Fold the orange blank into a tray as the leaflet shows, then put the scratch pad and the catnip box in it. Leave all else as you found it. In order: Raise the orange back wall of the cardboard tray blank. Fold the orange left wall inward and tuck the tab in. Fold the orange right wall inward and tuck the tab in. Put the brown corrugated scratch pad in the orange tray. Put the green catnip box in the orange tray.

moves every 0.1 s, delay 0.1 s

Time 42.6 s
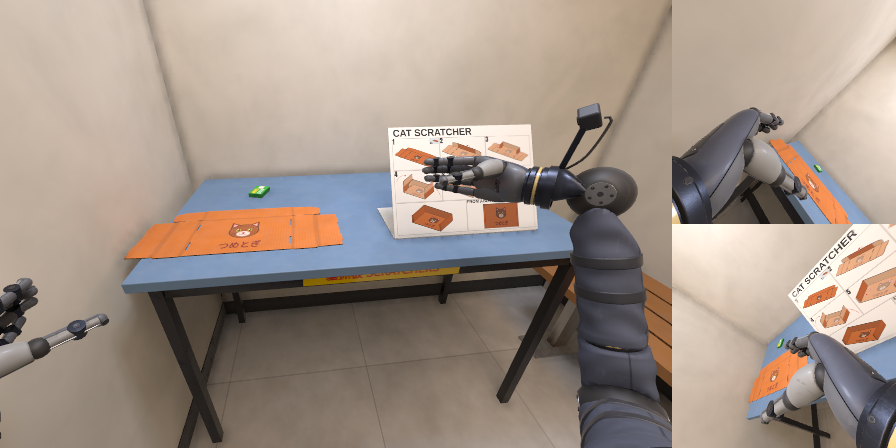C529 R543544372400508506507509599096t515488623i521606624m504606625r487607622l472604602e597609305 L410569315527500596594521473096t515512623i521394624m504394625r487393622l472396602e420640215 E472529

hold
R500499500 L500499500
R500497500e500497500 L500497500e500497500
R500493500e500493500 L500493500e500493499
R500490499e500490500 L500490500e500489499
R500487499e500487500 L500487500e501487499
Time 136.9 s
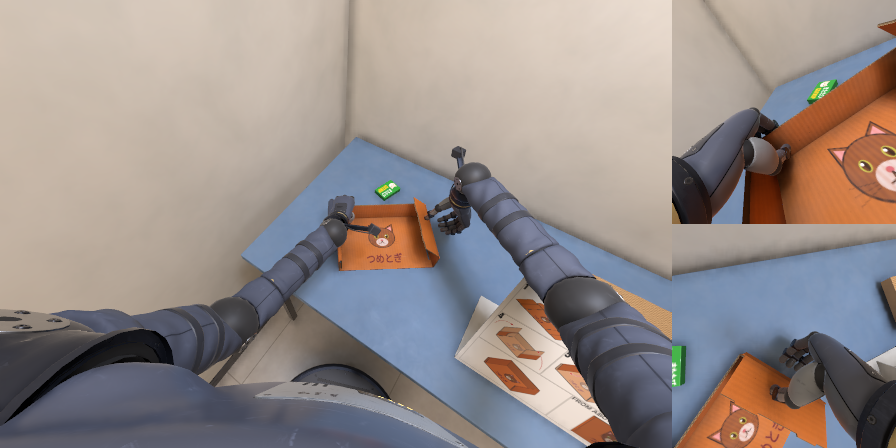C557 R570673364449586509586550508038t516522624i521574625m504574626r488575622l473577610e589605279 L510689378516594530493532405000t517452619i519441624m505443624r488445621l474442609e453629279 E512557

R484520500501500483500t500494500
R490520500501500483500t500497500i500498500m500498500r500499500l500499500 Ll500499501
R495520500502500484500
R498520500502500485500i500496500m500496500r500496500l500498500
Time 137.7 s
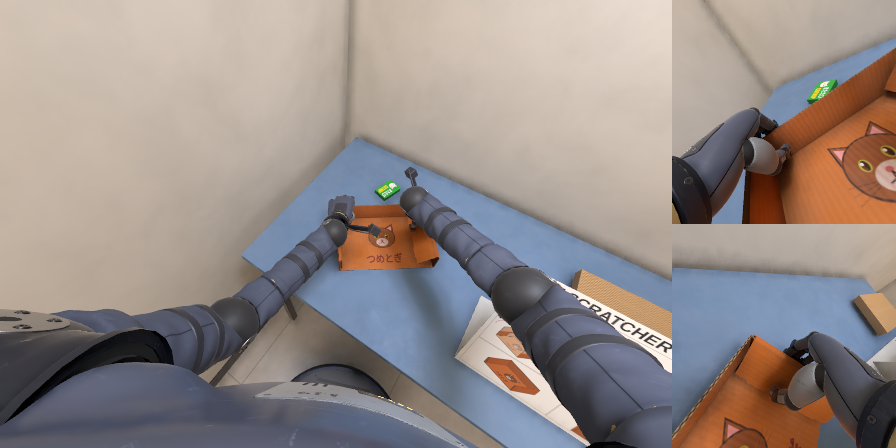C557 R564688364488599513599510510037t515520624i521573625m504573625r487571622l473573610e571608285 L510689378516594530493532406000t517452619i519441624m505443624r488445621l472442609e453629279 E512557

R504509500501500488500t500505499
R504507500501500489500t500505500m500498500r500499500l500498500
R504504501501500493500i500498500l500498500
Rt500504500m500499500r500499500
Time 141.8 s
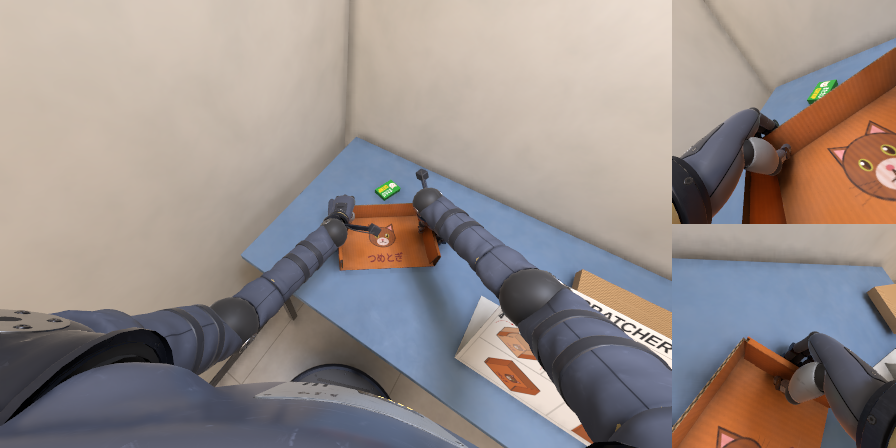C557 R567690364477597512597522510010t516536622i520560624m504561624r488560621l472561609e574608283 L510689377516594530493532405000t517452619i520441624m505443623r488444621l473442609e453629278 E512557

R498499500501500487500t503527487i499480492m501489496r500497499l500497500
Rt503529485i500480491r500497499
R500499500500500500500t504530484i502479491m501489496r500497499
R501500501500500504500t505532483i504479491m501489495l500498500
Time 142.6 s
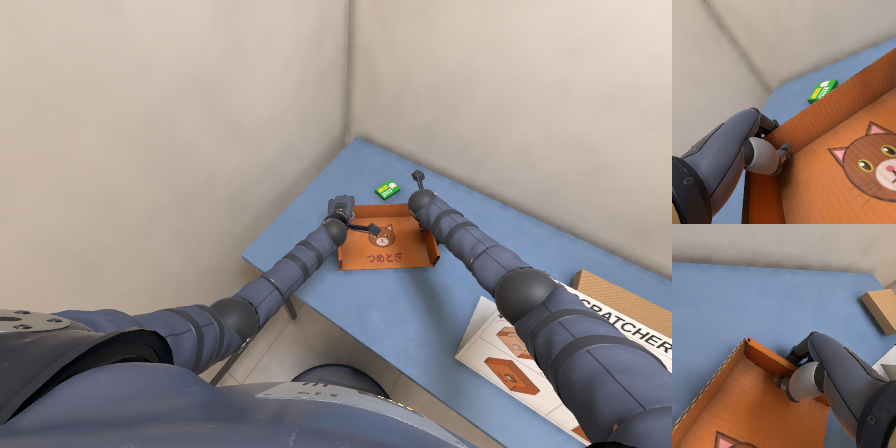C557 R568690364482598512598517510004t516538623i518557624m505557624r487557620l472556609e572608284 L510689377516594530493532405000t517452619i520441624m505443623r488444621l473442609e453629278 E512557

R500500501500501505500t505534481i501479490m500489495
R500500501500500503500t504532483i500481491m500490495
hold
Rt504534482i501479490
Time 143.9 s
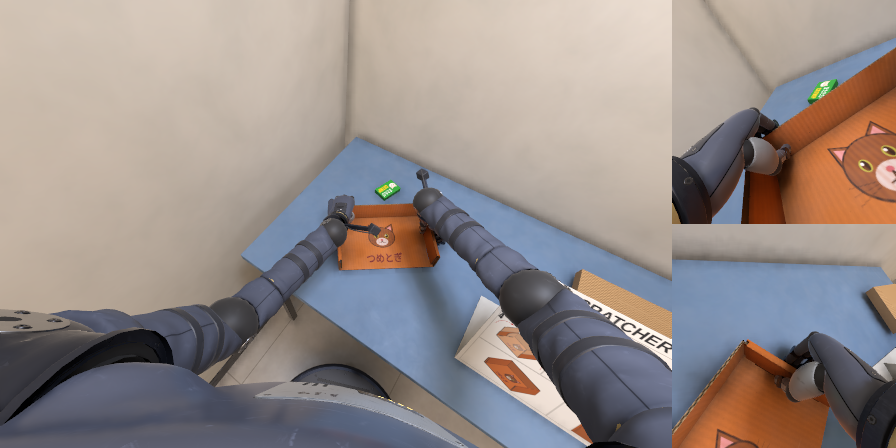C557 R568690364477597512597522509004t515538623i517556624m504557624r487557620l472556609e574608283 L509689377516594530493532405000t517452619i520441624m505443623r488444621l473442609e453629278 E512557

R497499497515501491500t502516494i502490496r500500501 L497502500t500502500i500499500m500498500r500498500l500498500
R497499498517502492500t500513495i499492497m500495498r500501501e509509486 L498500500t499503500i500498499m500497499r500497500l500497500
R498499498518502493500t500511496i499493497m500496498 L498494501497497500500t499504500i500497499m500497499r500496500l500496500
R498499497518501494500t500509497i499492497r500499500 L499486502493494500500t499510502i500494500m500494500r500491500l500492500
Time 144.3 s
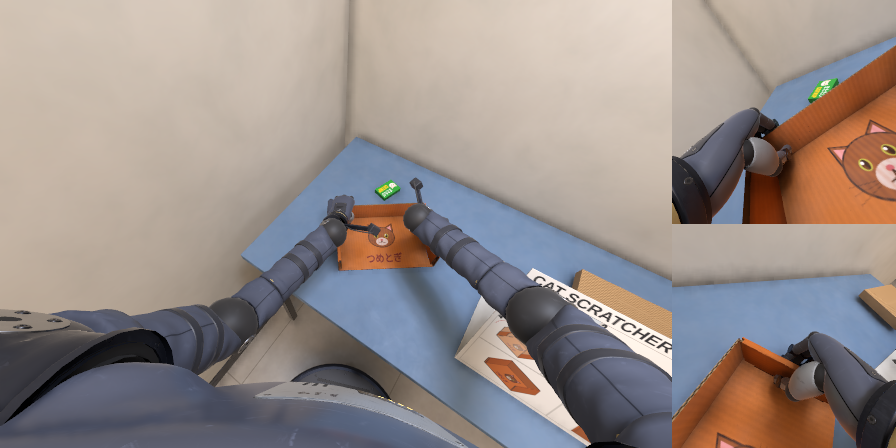C557 R567690363490594532599507510005t516538623i521557625m504557624r487557621l472556609e577613277 L509689377516594530493531405000t518454619i520439625m504440624r488442622l473441609e453629278 E512557

R499500496519500494500t500507498i500493498m500498499 L500474503489492500500t498515504i501493501m500494501r500491500l500492500e501495511
R499501496519499494500i500494498 L501463502488491500500t499514504i501497501m500495502l500493500e495492518
R500503497517499492500t500506498i500495498m501499500 L499455498t499510503r499497500e481492520
R499506497515499489500t501509498i500494498m501498500l500499500 L497452493499500500500e470493517
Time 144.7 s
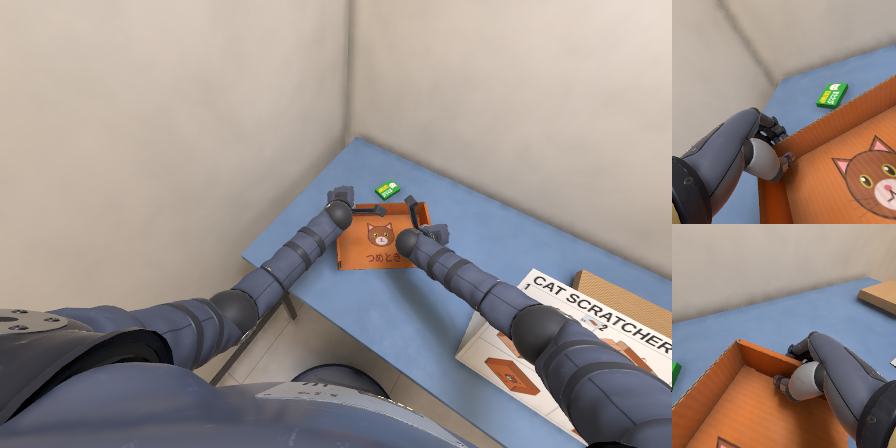C557 R567689363498582557599495511006t516536624i521557625m504556624r487556621l472556609e579617271 L509678378514597519504518402020t516468623i521432625m504434624r488433622l473432609e452627282 E512557

R497510497511499487500t501511496i500495498 L495462487505505500500e464498506
R496513498508500485500t502512496i499496499 L495475484510508500500t500502500e465502495
R496514498508502485500i499495499l501499500 L497487485510508500500e472504490
R495513497509502486500 L498492491507506500500
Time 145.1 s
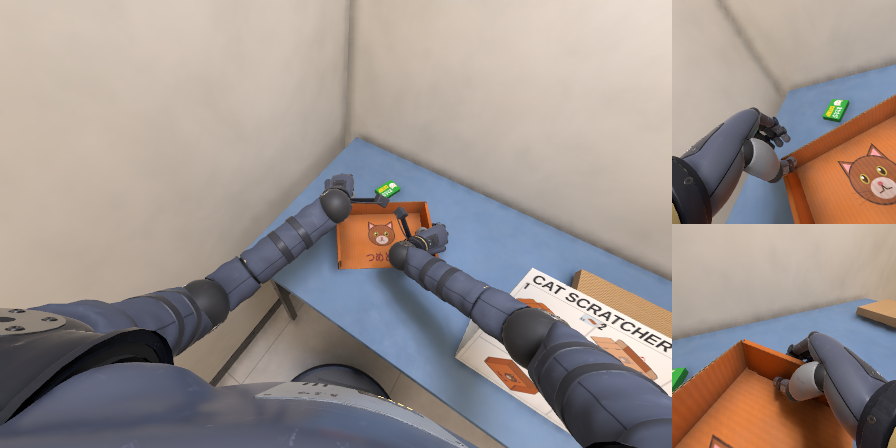C557 R568687364510576564596476514007t514534624i521556625m504555624r487556621l472555609e575618272 L507662373514596524499525403025t515473624i521433625m504433625r487432622l473431609e438626285 E512557

R496512496510503490500 L499497497504503500500
R497511497509504496500t501510497i500496498 L500500500
R499507497505506500500t500503499i500498499l500501500
R499502498502508502500t500499500i500501500m500501500r500501500
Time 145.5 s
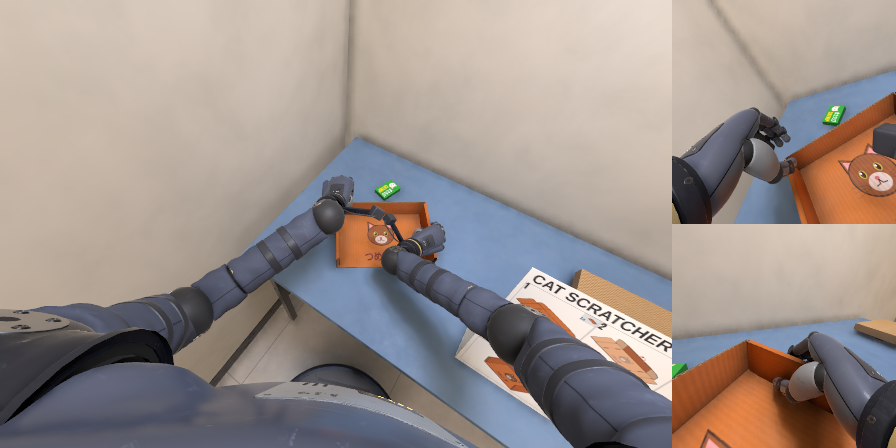C557 R567687364519574564592463516007t515533624i520557625m505554624r487556621l472554609e571618274 L507659370516594531494532405026t515474624i521433625m504433625r487432622l473431609e434627283 E512557

R500498499500508504500t500498500i500502500m500503500r500503500l500503500
R500496501497506506500t500497500i500503500m500504500r500504500l500504500
R502494501495505508500t500496500i500504500m500505500r500505500l500505500
R502494501494503508500t500492500i500509500m500510501r500510500l500511501
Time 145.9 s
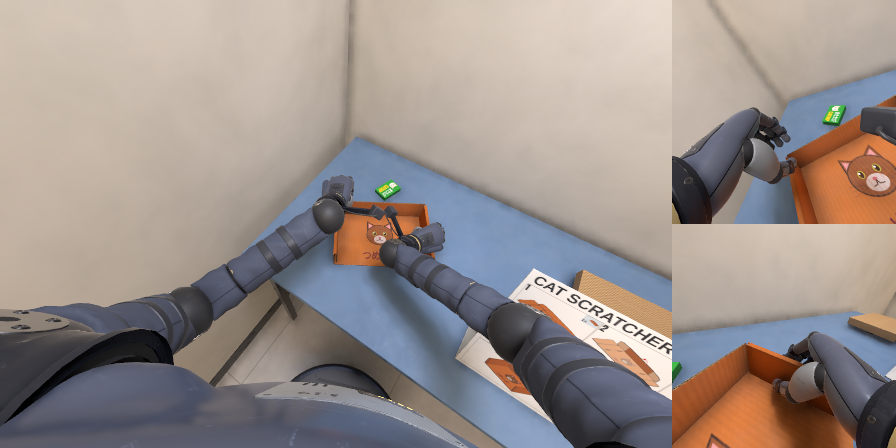C557 R567687363518580558595470511012t515531624i521559625m504557624r487559621l472557609e571618273 L507659370516594530494531405026t515474624i521433625m504433625r487432622l473431609e433627282 E512557

R502491501493502507500t500495500m500510501
R501487502491502506500t500499500i500504500m500505501r500504500l500508500
R501482503488502506500t500499500i500503500m500504501r500503501l501507500
R502478503486502508500e511487510
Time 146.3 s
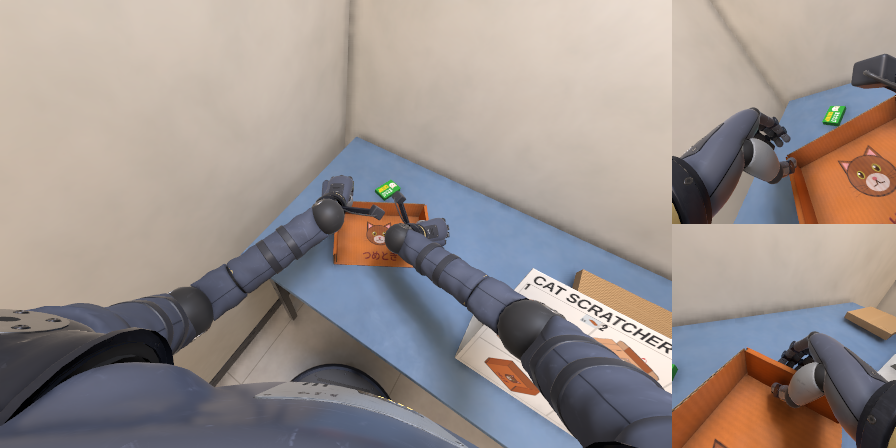C557 R567683363511587548598482510027t515525624i521567625m504567625r487568621l472568610e575616274 L507659370516594530494532405026t515474624i521433625m504433625r487432622l473431609e433627282 E512557

R502476502485502508500e511486512
R501477502486501508500r500501500e507487512
R501483502488500507500m500501500
R501488502492500505500
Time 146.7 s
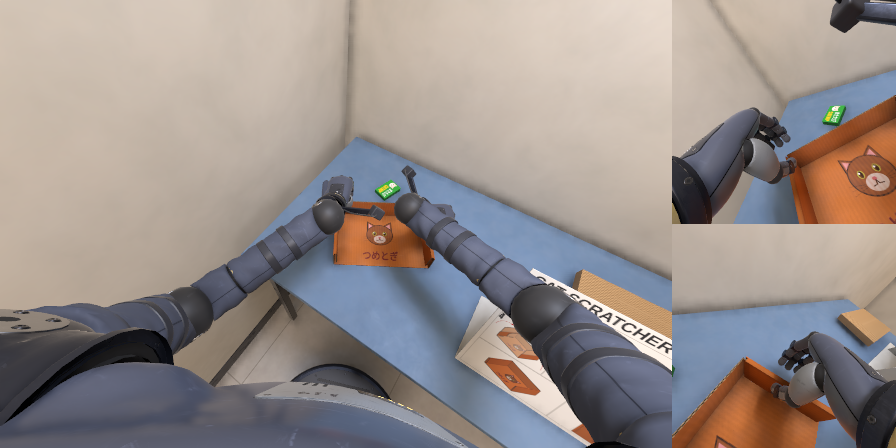C557 R567674363502596528599495510030t514524624i521569625m504569625r487570622l473573610e579611279 L507660370516594530494531405026t515474624i521433625m504433625r487432622l473431609e433627282 E512557

R500494501496500502500
hold
R500500500499500500500
hold
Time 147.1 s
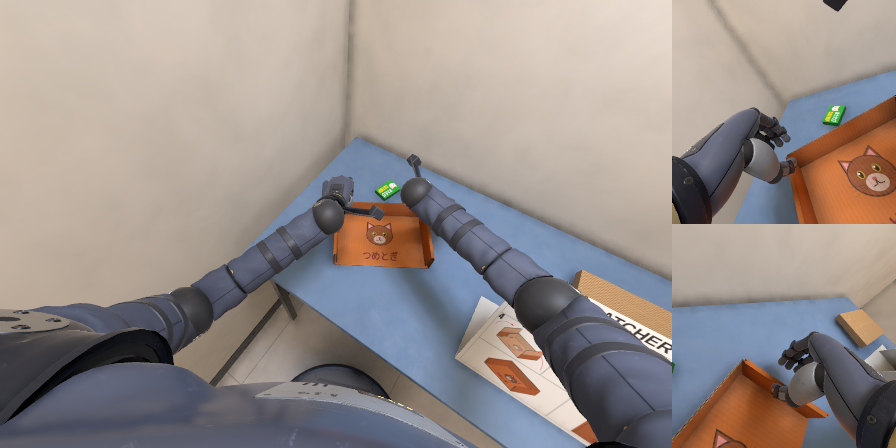C557 R567671364497598521599500510031t514524624i521569625m504570625r487570622l473573610e579609280 L507660370516594530494531405026t515474624i521433625m504433625r487432622l473431609e433627282 E512557

hold
R500499499 L500499500
R500495499e502496500 L500495500e500496500
R500488500e501488500 L500488500e500488500
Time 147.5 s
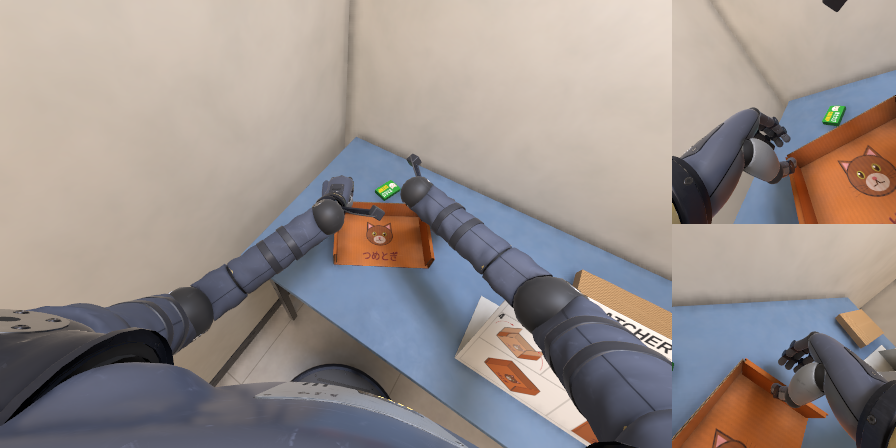C557 R567671363497598520599501510031t514524624i521569625m504570625r487570622l473573610e579609280 L507660370516594530494531405026t515474624i521433625m504433625r487432622l473431609e433627282 E512557

R500480501e501481500 L500480500e500481500
R500474500e502479500 L500474500e499478501
R500475499e502479499 L500476500e499479501
R500479500e500480499 L500479499e500480500
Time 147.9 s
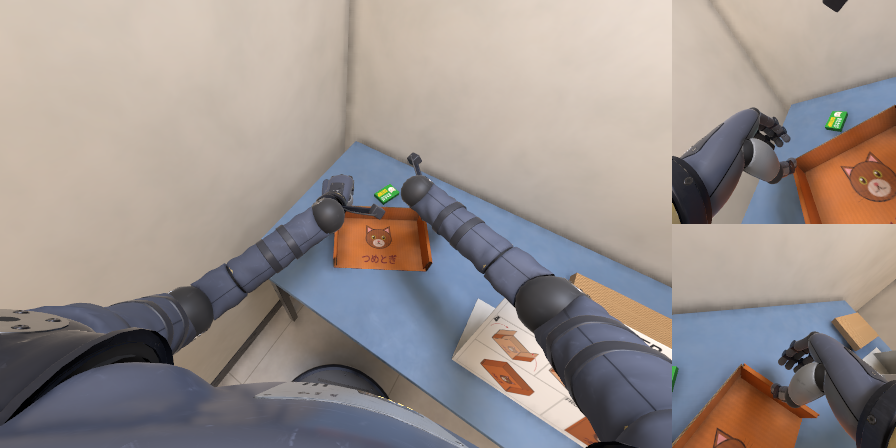C557 R567669364497598520599501510031t514524624i521569625m504570625r487570622l473573610e580608281 L507658370516594530494532405026t515474624i521433625m504433625r487432622l473431609e433626282 E512557

R500481500e500480500 L500480499e500480499
R500480500e500480500 L500480500e500480500
R500482500e500480500 L500483500e500480499
R500489500e498483500 L500489500e500482499
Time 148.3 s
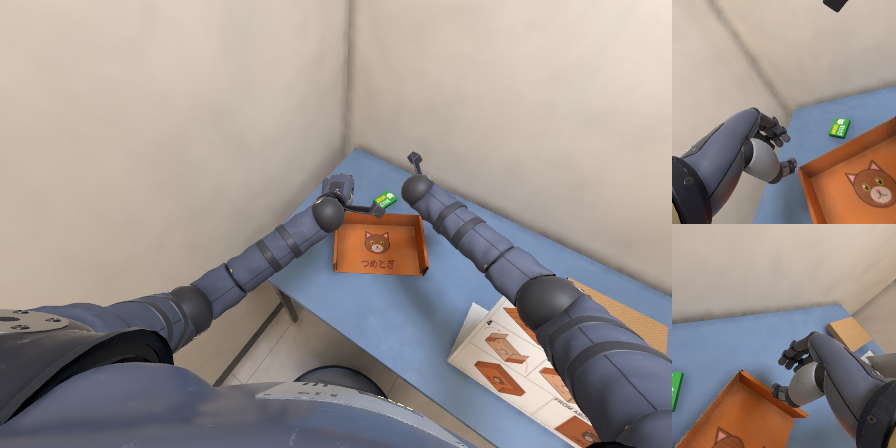C557 R567669364497598520599501510031t514524624i521569625m504570625r487570622l473573610e580608281 L507658370516594530494532405026t515474624i521433625m504433625r487432622l473431609e433626282 E512557

Le500491499
hold
hold
hold
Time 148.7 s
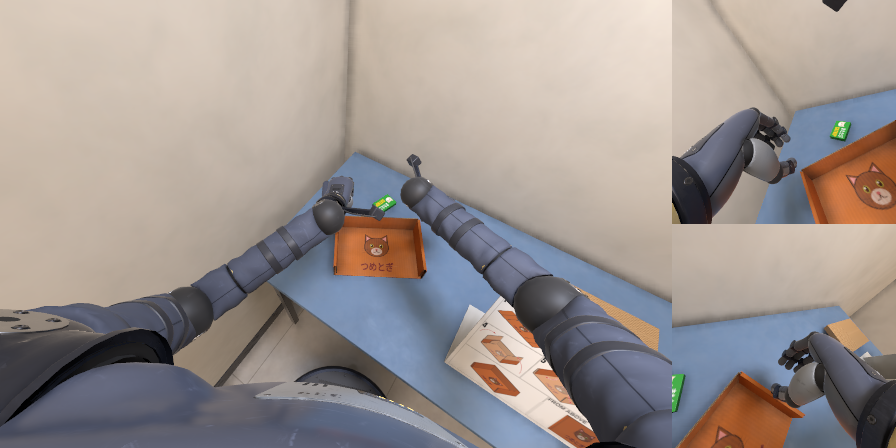C557 R567671364497598520599501510031t514524624i521569625m504570625r487570622l473573610e579609281 L507660370516594530494531405026t515474624i521433625m504433625r487432622l473431609e433627282 E512557

hold
R501485496500497499500 L497499501498497500500t500509500i500491500m500491500r500491500l500491500
R503470493500494499500 L493499503495493501500t500517500i500483500m500483500r500484500l500483500
R505458489499491498500 L491499505492489501500t500518500i500482500m500482500
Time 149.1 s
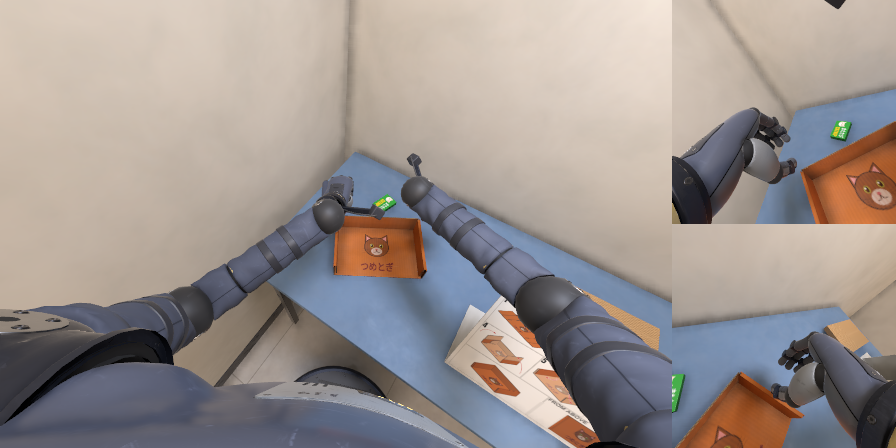C557 R567669363498598520599500512031t514524624i521569625m504570625r487570622l473573610e581608280 L506660370515594529495530405029t515475624i521431625m504431625r487430622l473429610e434626282 E512557

R507453486499488497500 L490500506491486501500r500489500e511496511
R508451484499485497500 L488499507490485501500l500497500e508492517
R508455482498483496500 L487499507490486501500l500498500e509492515
R508465480498482496500 L487499508490486500500l500498500e511494512
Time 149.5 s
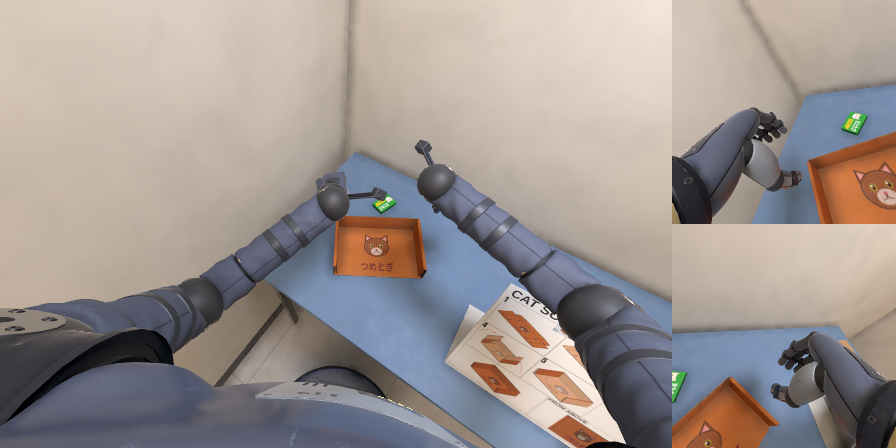C557 R570652358498598519597497526031t514524624i521569625m504570625r487570622l473573610e594605276 L502660372510597521511520403063t515492624i521414625m504414625r487415622l473414609e438625287 E512557

R508475479499481495500 L487501507490485499500e509493514
R509483479499481495500 L487502507490485499500e506491517
R509487480499482496500 L487503508490486498500e507491514
R509489480500482496500 L486505508490486498500e509493510
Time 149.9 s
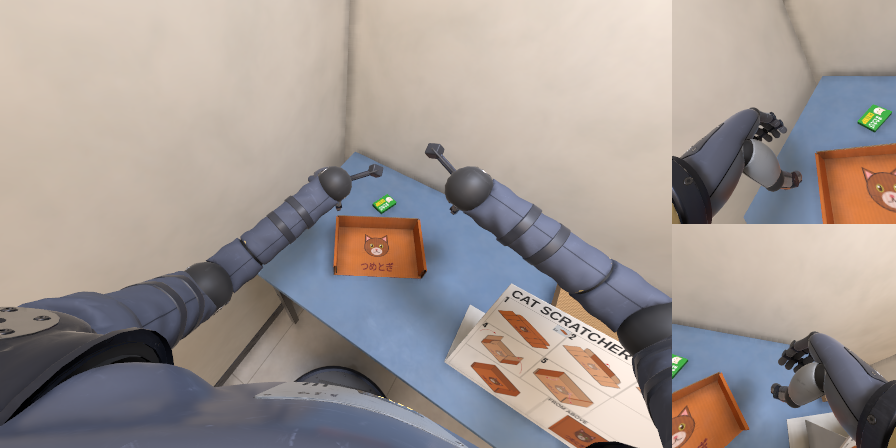C557 R573638350500598517586491551031t514524624i521569625m504570625r487570622l473573610e608599268 L496660374508599508532505405065t515494624i521414625m504414625r487413622l472411609e441622293 E512557

R509490479501482495500 L486507507491485497500e510494509
R509492479501482495500 L486509507491485497500
R509493479501482496500 L486511507491486496500
R509494479501482496500e525478469 L485512507491486495500
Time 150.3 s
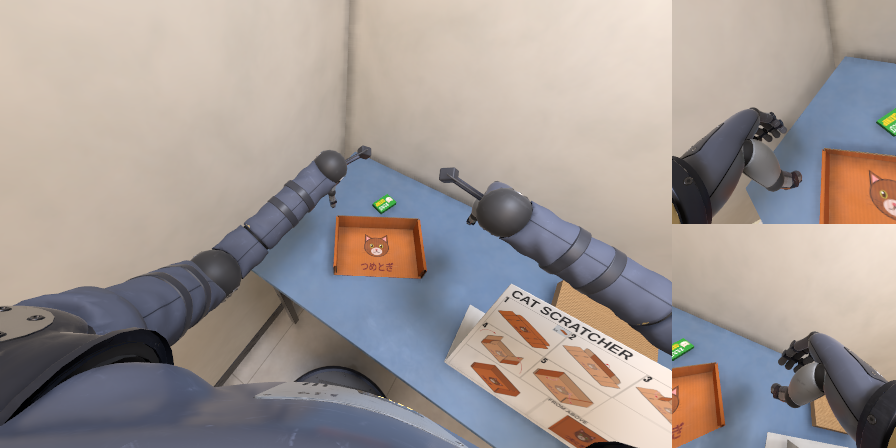C557 R578633341503598518568485572031t514524624i521569625m504570625r487570622l473573610e620593257 L490663377512599496552490415065t515494624i521414625m504414625r487413622l472411609e445619297 E512557

R509494479501482496500 L485514507491486495500
R509495479502482496500 L486514507492486495500
R509496478502482496500 L485516507492486494500
R510497478503482497500 L484516507493485494500
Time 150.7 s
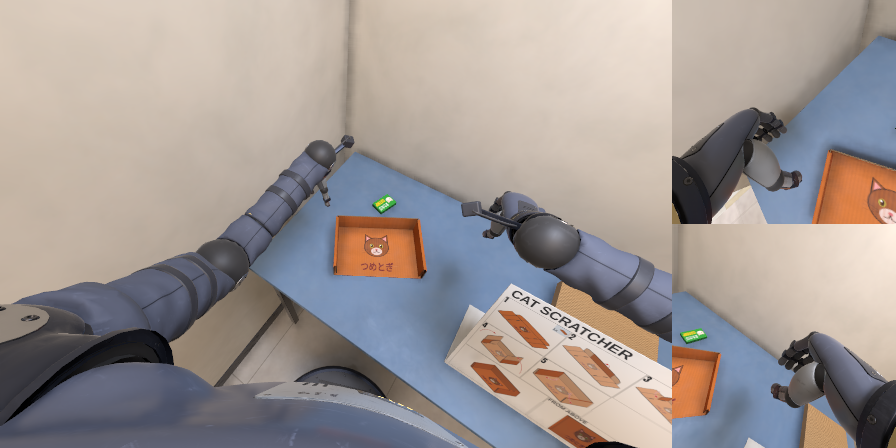C557 R582630331504598522542479588031t514524624i521569625m504570625r487570622l473573610e629584243 L484669380523596485569473432065t515494624i521414625m504414625r487413622l472411609e448616300 E512557

R510497479503482497500 L484517506493485493500
R509498480503483497500 L485518506493486492500
R508499482503484498500 L485519506494486493500
R506500485502487498500 L486517506495487493500
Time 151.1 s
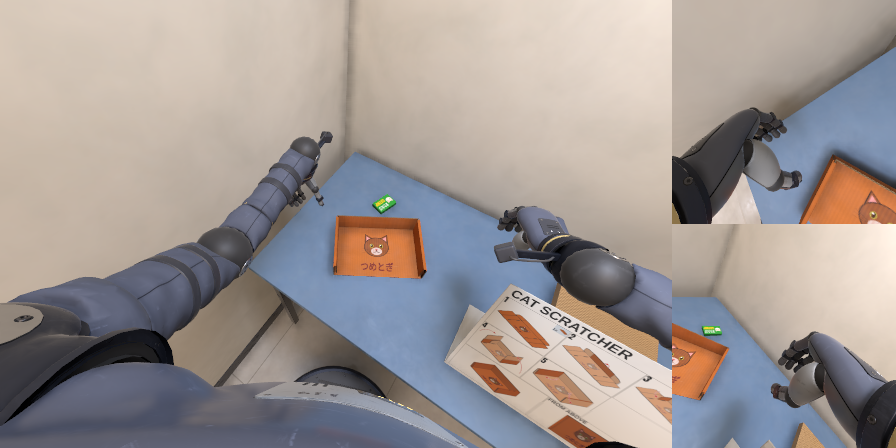C557 R586629322503596527516473595031t514524624i521569625m504570625r487570622l473573610e635572228 L478677383537591481577458452065t515494624i521414625m504414625r487413622l472411609e450612305 E512557

R505500488502490499500 L487515505495488493500
R503500493501494500500 L489513504496490494500
R501500498500498500500 L492511503498493496500
L495506502499496498500
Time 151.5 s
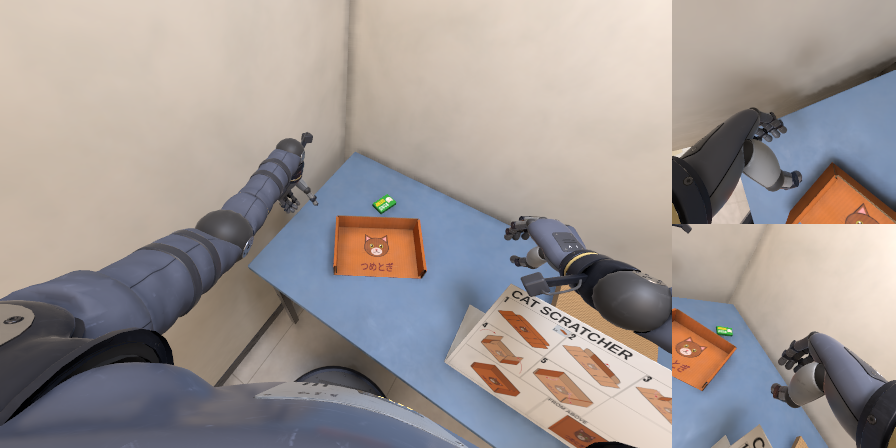C557 R588629317500596530502470596031t514524624i521569625m504570625r487570622l473573610e637564220 L473683385548586481580448469065t515494624i521414625m504414625r487413622l472411609e451606310 E512557

hold
hold
hold
hold
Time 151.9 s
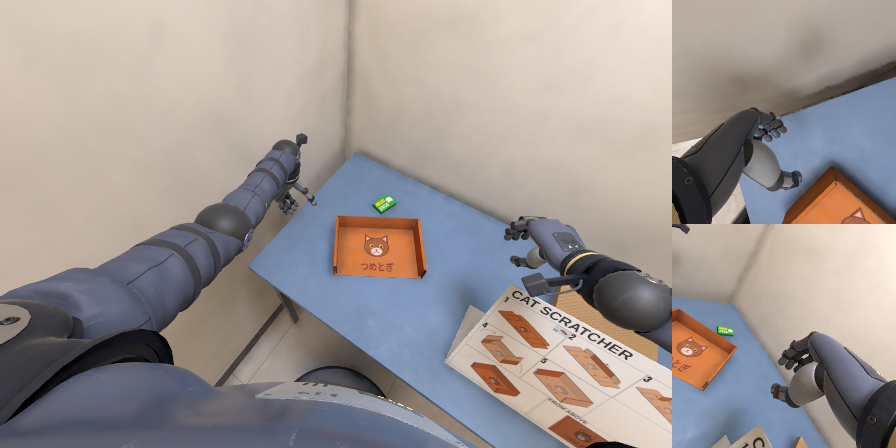C557 R588629317500596529501471596031t514524624i521569625m504570625r487570622l473573610e637564220 L472685385552584483579445473065t515494624i521414625m504414625r487413622l472411609e451605311 E512557

hold
R500500500 B500500498
B500500492
L500500500 B500500482
B500500473
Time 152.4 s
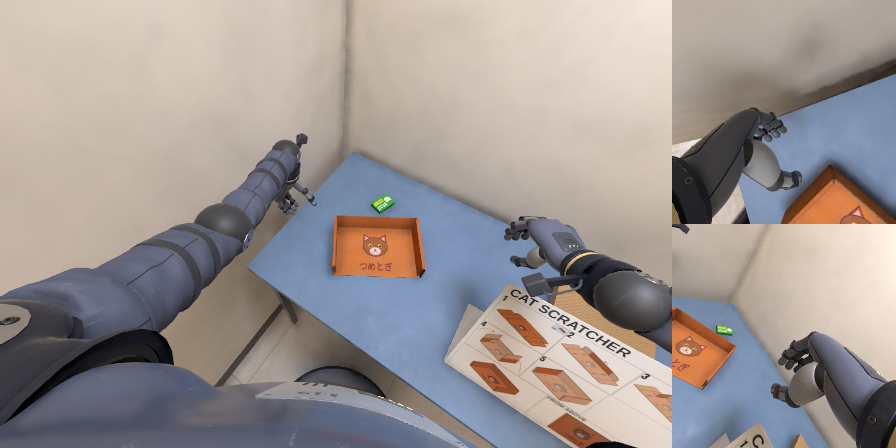C557 R588629317500596529501471596031t514524624i521569625m504570625r487570622l473573610e637564220 L472685385552584483579446473065t515494624i521414625m504414625r487413622l472411609e451605311 E512557

R502500498 L502499500 B500500464
B500500456
B500500448
B500500441
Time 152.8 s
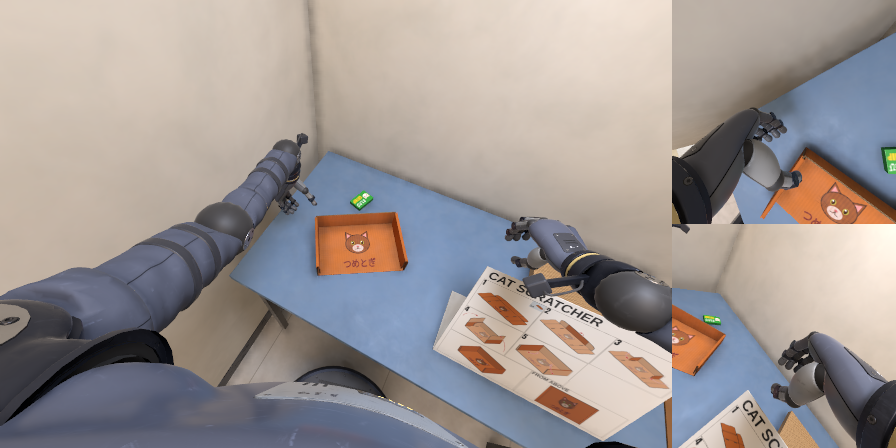C557 R589629317500596529501471596031t514524624i521569625m504570625r487570622l473573610e637564223 L472685386552584483579445473065t515494624i521414625m504414625r487413622l472411609e449605311 E512557

L501500500 B500500435
B500500430
R501500499 B500500425
B500500421
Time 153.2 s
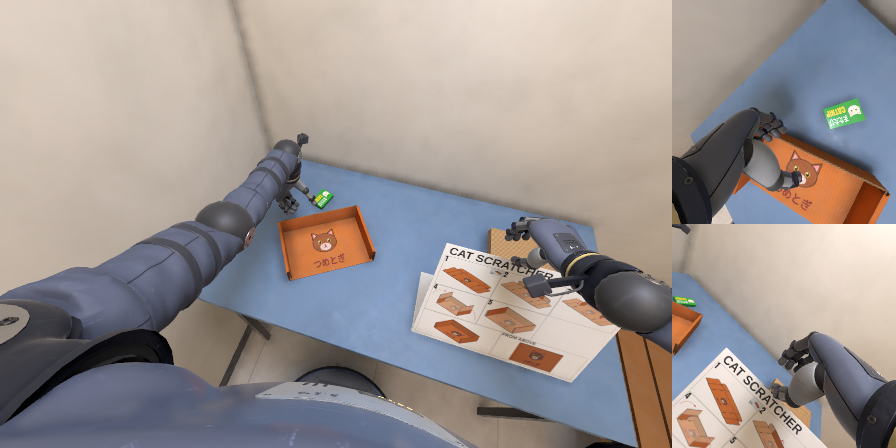C557 R589629317500596529501471596031t514524624i521569625m504570625r487570622l473573610e637564224 L472685386552584482579445473065t515494624i521414625m504414625r487413622l472411609e449604310 E512557

B500500419
B500500418
B500500418
B500500419
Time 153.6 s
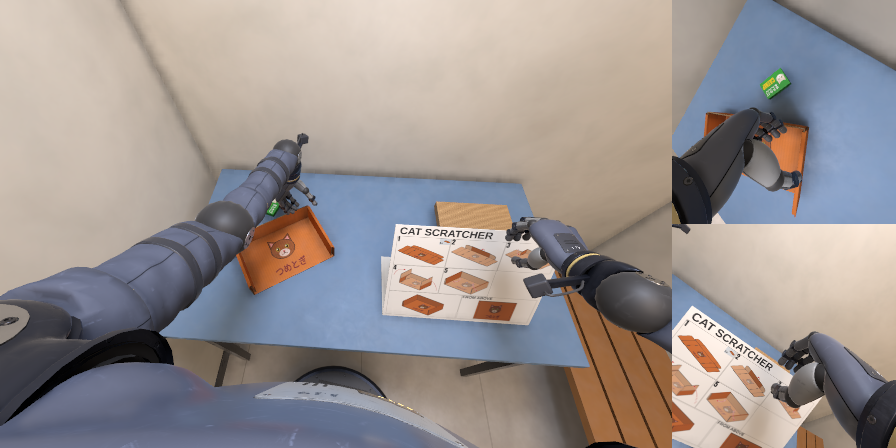C557 R589629317500596529501471596031t514524624i521569625m504570625r487570622l473573610e637563224 L472685386552584482580446473065t515494624i521414625m504414625r487413622l472411609e449604310 E512557

B500500420
B500500423
B500500427
B500500432
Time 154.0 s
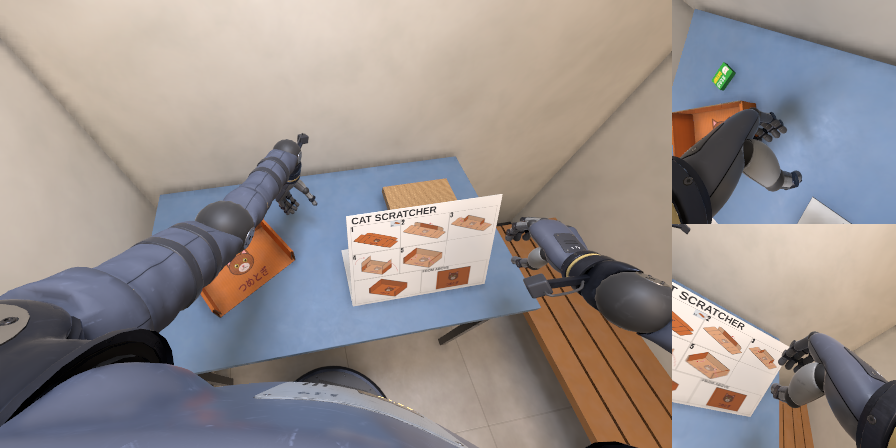C557 R589629317500596529501471596031t514524624i521569625m504570625r487570622l473573610e637563220 L472685386551584482580446473065t515494624i521414625m504414625r487413622l472411609e451604312 E512557

B500500438
B500500445
B500500452
L499500500 B500500460
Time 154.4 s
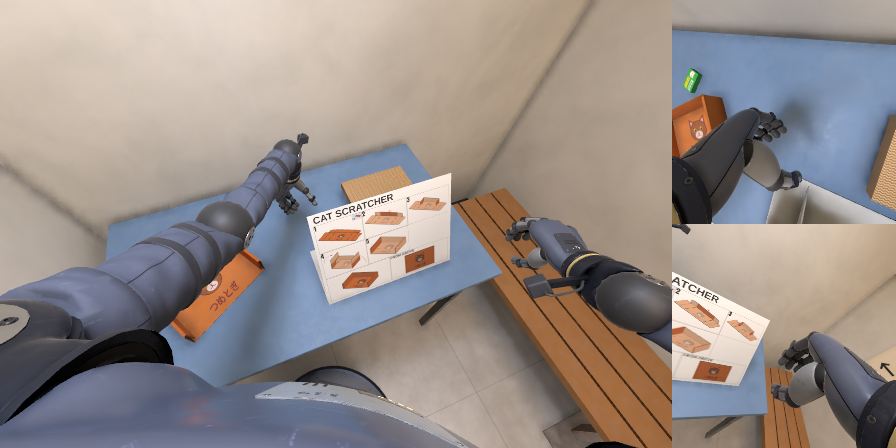C557 R589629317500596529501471596031t514524624i521569625m504570625r487570622l473573610e637563222 L472685386551584483580446473065t515494624i521414625m504414625r487413622l472411609e450604311 E512557

R499499501 L498500499 B500500469
R498499501 B500500478
B500500487
R498500501 L498500501 B502500495
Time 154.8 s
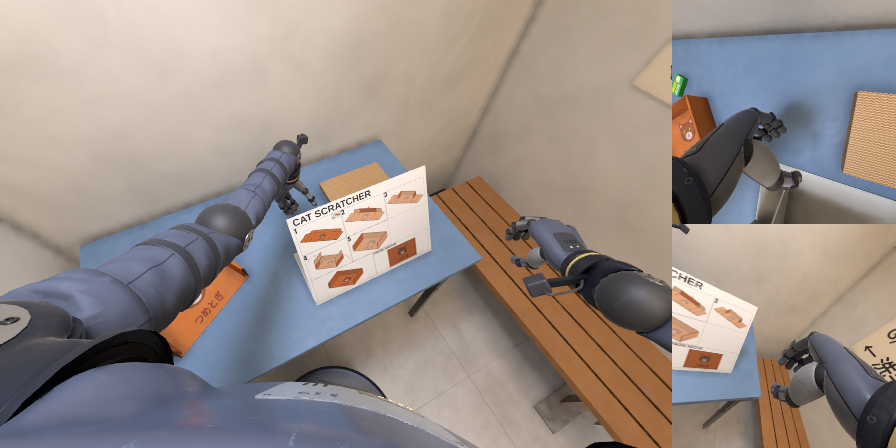C557 R588629317500596529501471596031t514524624i521569625m504570625r487570622l473573610e636564220 L472685385551584483580446473065t515494624i521414625m504414625r487413622l472411609e451605311 E512557

B511500499
B526500500
B541500501
B550500501
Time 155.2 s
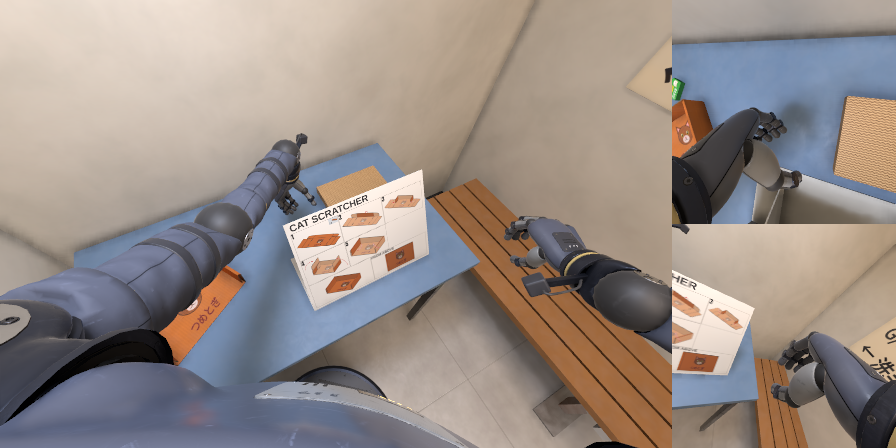C557 R588628318500595530501470595031t514524624i521569625m504570625r487570622l473573610e637564221 L472684387552584483579446473065t515494624i521414625m504414625r487413622l472411609e451605312 E512557

B553500500
B550500500
B541500500
B527500500
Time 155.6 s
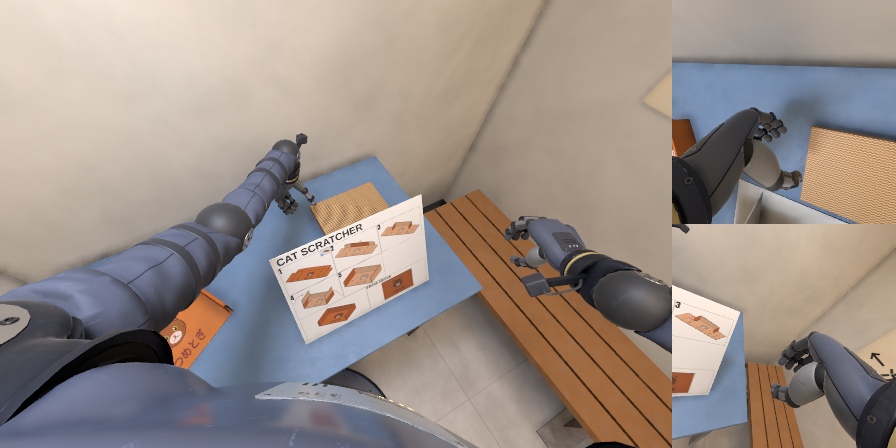C558 R588630317500596529501471596031t514524624i521569625m504570625r487570622l473573610e636564218 L471685385551584482580446474065t515494624i521414625m504414625r487413622l472411609e450604309 E512557

hold
hold
B500500500
hold
